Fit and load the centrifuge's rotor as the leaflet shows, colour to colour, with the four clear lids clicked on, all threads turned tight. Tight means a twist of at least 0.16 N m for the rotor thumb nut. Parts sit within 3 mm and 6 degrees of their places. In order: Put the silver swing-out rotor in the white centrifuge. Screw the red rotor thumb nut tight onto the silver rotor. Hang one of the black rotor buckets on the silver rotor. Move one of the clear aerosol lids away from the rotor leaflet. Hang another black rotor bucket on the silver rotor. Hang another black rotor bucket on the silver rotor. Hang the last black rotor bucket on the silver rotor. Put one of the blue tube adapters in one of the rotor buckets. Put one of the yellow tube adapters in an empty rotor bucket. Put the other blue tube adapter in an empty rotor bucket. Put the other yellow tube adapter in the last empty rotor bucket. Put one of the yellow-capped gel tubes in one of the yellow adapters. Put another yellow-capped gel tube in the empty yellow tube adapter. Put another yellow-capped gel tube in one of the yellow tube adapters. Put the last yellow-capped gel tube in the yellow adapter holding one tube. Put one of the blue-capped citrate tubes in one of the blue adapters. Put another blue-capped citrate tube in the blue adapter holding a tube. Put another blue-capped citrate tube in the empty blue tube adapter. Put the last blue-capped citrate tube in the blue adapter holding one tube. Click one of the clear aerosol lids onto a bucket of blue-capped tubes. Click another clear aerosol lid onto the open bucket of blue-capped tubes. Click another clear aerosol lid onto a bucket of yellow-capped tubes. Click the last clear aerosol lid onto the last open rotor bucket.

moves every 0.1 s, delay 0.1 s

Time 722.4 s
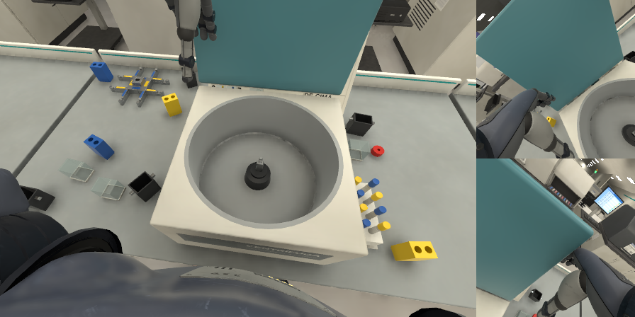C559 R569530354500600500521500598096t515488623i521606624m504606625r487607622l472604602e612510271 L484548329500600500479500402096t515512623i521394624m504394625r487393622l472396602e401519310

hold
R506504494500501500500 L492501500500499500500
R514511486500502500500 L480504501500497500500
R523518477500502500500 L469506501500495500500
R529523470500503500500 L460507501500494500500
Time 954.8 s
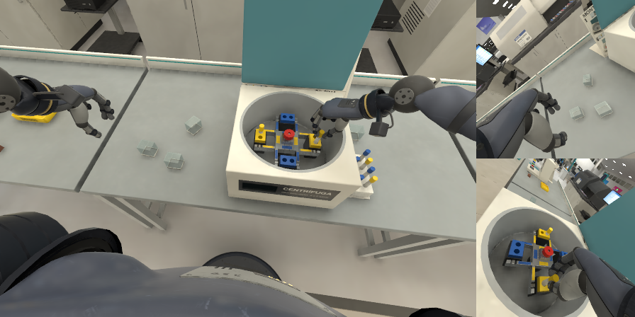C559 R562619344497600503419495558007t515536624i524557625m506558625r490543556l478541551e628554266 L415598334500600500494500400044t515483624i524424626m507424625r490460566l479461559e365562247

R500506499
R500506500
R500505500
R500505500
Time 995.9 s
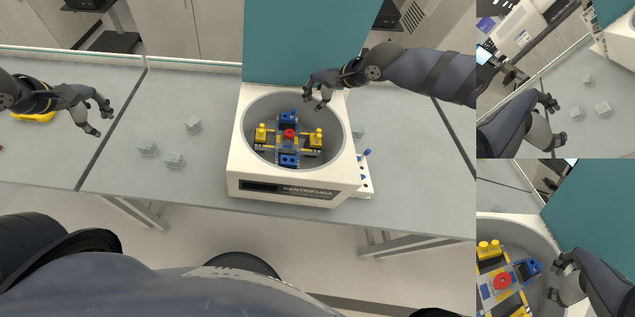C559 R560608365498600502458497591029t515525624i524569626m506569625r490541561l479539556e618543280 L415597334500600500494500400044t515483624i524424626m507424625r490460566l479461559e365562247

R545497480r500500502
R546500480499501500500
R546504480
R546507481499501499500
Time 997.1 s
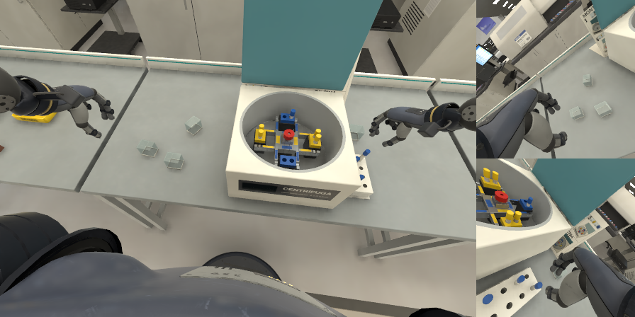C559 R610626344499600500461500592029t515525624i524569626m506569625r490540566l479539559e635553249 L415598335500600500494500400044t515483624i524424626m507424625r490460566l479461559e364562247

R499512500
hold
R500501500
hold
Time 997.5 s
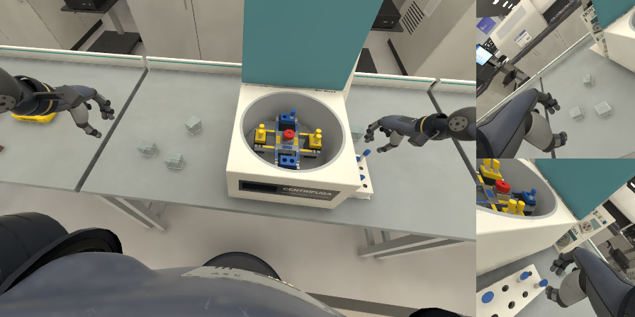C559 R610632344499600500461500592029t515525624i524569626m506569625r490540566l479539559e635555250 L415598335500600500494500400044t515483624i524424626m507424625r490460566l479461559e364562247

hold
hold
R499512500
R499524499500500499500e497506508
R499525499
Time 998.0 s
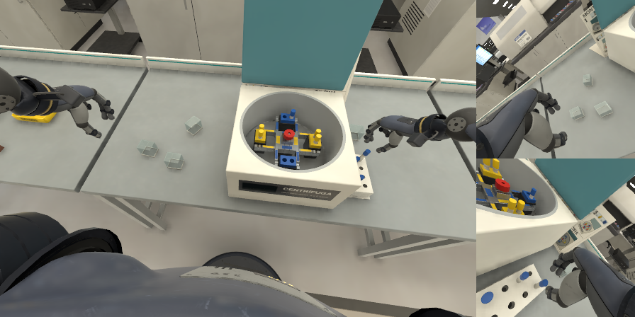C559 R610636344500600500461500592029t515525624i524569626m506569625r490540566l479539559e634557252 L415598335500600500494500400044t515483624i524424626m507424625r490460566l479461559e365562247

R500518500
R500510500
R499504500
hold
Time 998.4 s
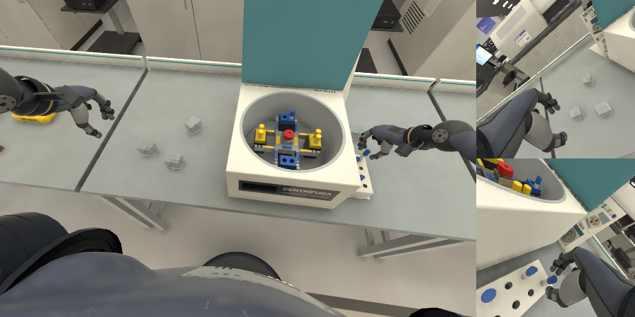C559 R609643344500600500461500592029t515525624i524569626m506569625r490540566l479539559e633559253 L415598334500600500494500400044t515483624i524424626m507424625r490460566l479461559e364562247

hold
hold
R501501500t500508500i500490500m500491500
R501502499t500503500i500496500m500498500
Rt500506499i499496499m500497499r500500499
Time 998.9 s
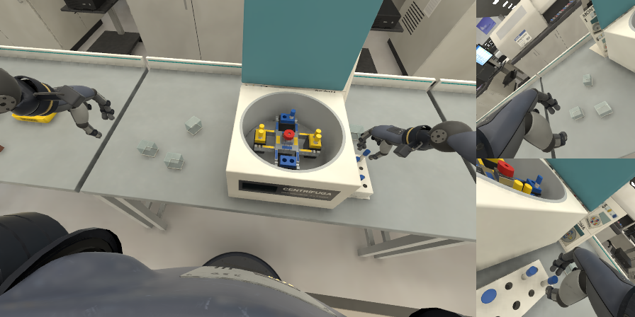C559 R609643344500600500461500592025t515527624i524567626m506567626r490540566l479539559e633559253 L415598334500600500494500400044t515483624i524424626m507424625r490460566l479461559e364562247

Rt500504500i500494500m500494500r499500500
Rt500503500i500495500m500495500r500500501
Rt500502501i500495500m500495500r500500501
Rm500497499
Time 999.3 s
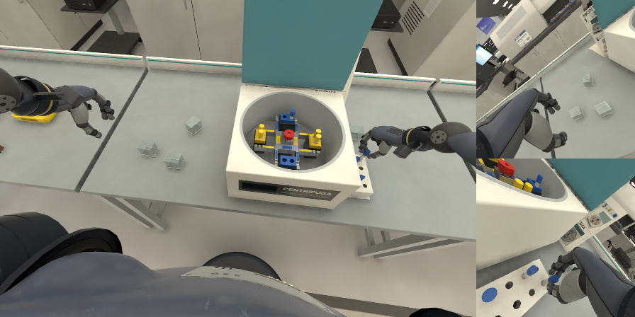C559 R609644344500600500461500592012t515532624i524559626m506560626r490540566l479539559e633559253 L415598334500600500494500400044t515483624i524424626m507424625r490460566l479461559e364562247

Rt500504499i500497499r500500499
Rt501510496i499495498m500496498r500500497l500501498
Rt501514495i499493497m499494497l501500497
R500498500r500500497l501500497
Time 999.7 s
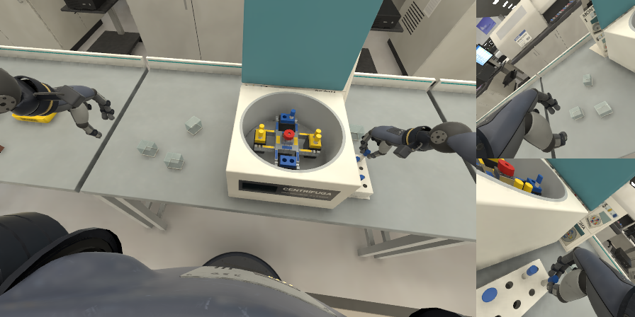C559 R610643344500600500461500592009t515534624i524556625m506559625r490540565l479539559e633559253 L415598334500600500494500400044t515483624i524424626m507424625r490460566l479461559e364562247

R500491500t500508498i499496499m500495498r500500497l501500498
R500482500t501508498r500500497l500500498
R500478500r500500497l500500498
R500476500r500500497l500500498
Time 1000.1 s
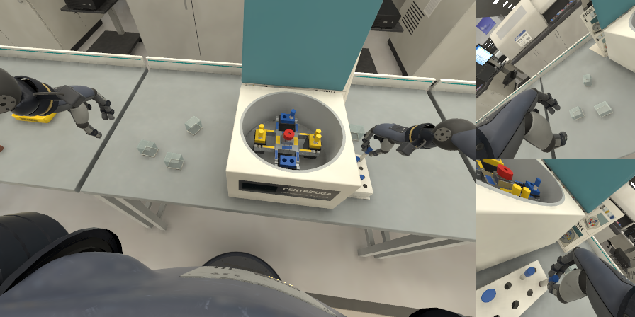C559 R610640344500600500461500592008t515534624i524556625m506559625r490540561l479539555e634558252 L415598334500600500494500400044t515483624i524424626m507424625r490460566l479461559e364562247

R500469500500500501500
R499462500r500501498l500501498e504485491
R498456500e503482492
R495451502
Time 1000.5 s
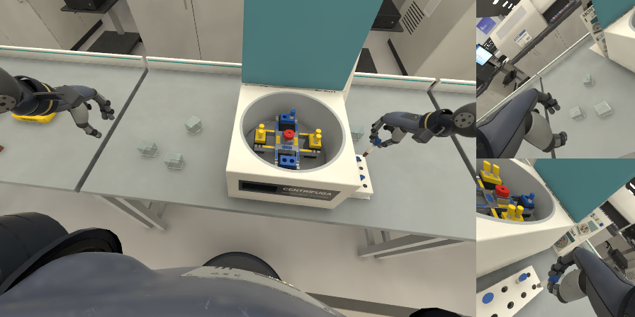C559 R609626344500600500461500592008t515534624i524556625m507559625r490540558l479539553e635553248 L415598334500600500494500400044t515483624i524424626m507424625r490460566l479461559e364562247

R487451505r499501499l500501499
R480455508
R472459512
R466464514r500501499l500501499e493484518
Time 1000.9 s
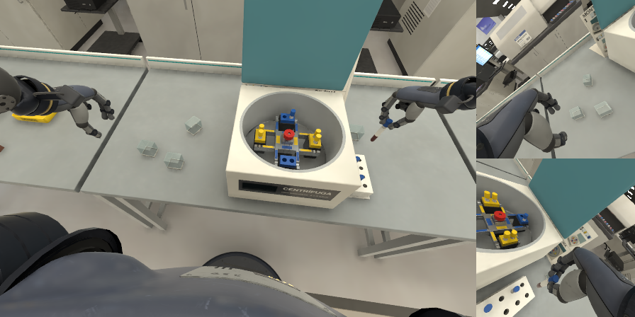C559 R603603347500600500461500592008t515534624i524556625m507559625r490541557l478541551e635545250 L415598335500600500494500400044t515483624i524424626m507424625r490460566l479461559e364562247

R461469515e490482523
R458474516e488484525
R456481517e485487529
R454488518e482488531
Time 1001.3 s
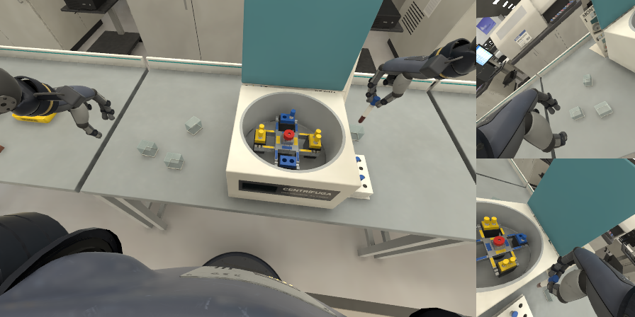C559 R588592352500600500461500592008t515534624i524556625m507559625r490542556l478542551e631540258 L415598334500600500494500400044t515483624i524424626m507424625r490460566l479461559e364562247

R453495519
R452501519
R452505519
R453508519e472496533
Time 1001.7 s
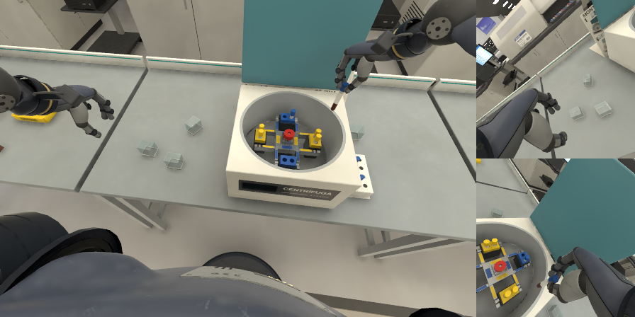C559 R567588360500600500461500592008t515534624i524556625m507559625r490542556l478542551e622535272 L415598334500600500494500400044t515483624i524424626m507424625r490460566l479461559e364562247

R454512518
R456516517
R466523513t502511497i499495498m499494498r500501499
R478527509t502512496
